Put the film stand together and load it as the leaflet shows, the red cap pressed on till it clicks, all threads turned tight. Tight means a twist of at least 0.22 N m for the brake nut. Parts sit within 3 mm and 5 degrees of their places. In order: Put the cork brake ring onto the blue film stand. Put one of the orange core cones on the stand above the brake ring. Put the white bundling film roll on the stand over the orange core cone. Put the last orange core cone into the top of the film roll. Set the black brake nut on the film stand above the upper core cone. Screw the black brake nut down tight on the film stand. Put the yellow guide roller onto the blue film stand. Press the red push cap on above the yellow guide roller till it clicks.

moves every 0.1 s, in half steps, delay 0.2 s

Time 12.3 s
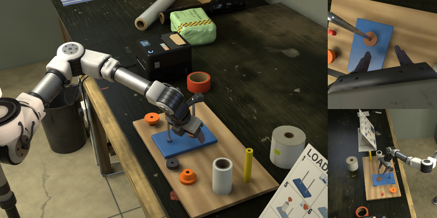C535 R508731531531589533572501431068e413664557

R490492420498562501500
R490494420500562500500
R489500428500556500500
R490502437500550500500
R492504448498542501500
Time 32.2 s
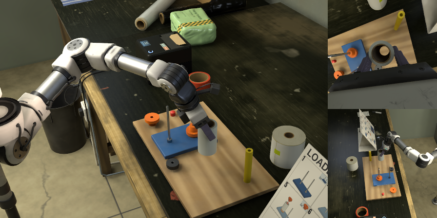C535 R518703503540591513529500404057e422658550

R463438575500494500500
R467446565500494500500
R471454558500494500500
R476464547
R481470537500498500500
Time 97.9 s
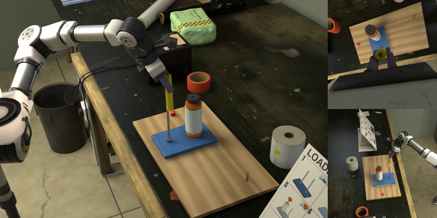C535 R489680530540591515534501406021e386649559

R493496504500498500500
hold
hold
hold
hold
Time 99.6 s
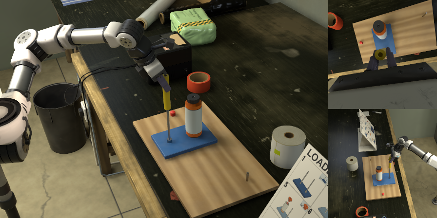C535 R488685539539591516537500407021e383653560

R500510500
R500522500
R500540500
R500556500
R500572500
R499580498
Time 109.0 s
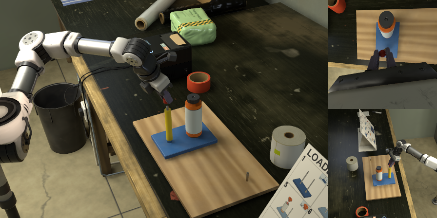C535 R488698540533591526560501420019e386655561

hold
R500500500
hold
R500502500
R500504500
R500506500
R500508500
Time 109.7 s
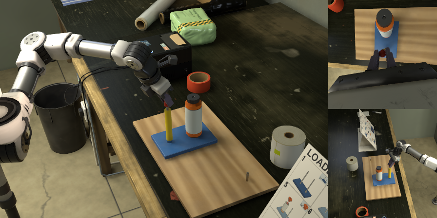C535 R489700540533591526560501420019e387656561

R500510500
R500510500
R500510500
R500510500
R500510500
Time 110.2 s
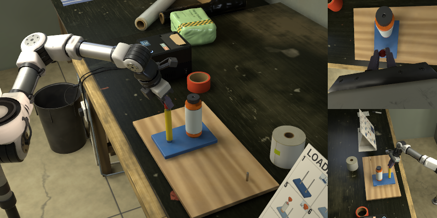C535 R489702540533591526560501420019e387656561

R500510500
R500512500
R500516500
R500518500
R500522500
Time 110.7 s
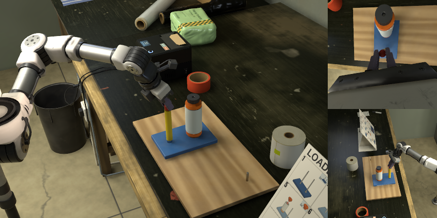C535 R489704540534590526560501420019e387657562

R503502501500500500500
R502502499498500501500
hold
hold
hold
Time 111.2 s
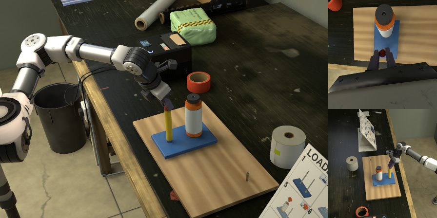C535 R489704540534590526560500420019e386657562

hold
hold
R500498500498502501500
R500496500
hold
hold
R500500500
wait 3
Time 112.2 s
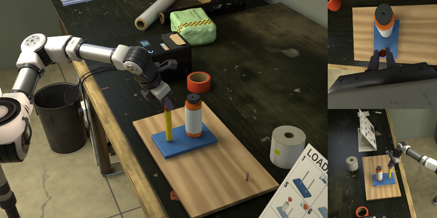C535 R489704540534591525559500419019e386657562

R500500500500500500523
hold
hold
hold
hold
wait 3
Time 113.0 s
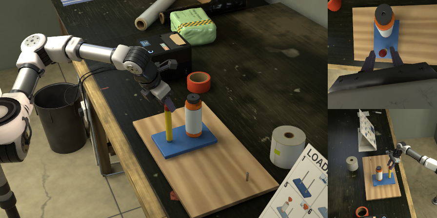C535 R489704540534591525559500419042e386657562

R500496500
R499486498
R495470496500500500533
R486454490
R476442482
R461434471
R453434466
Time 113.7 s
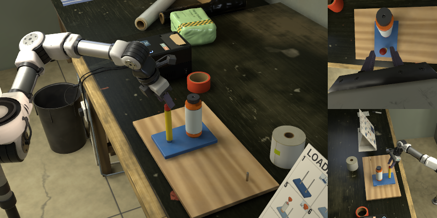C535 R487698539534591525559500419045e385655561

R453444466
R462456472
R475472481
R485486488
hold
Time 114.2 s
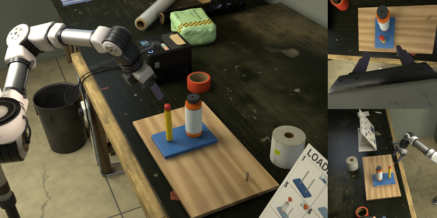C535 R476683531534591526559500419075e378647558

hold
R500500500
hold
hold
hold
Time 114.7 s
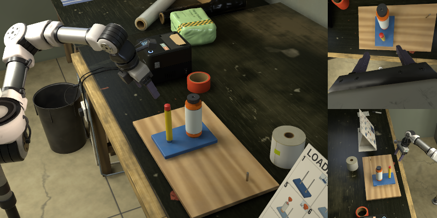C535 R474681529534591525559500419075e377646558

hold
hold
hold
hold
hold
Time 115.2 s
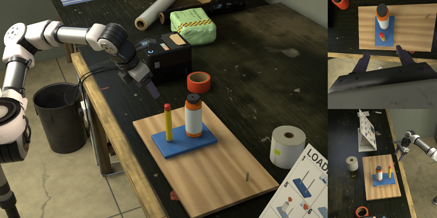C535 R474681529534591525559500419075e377646558

done
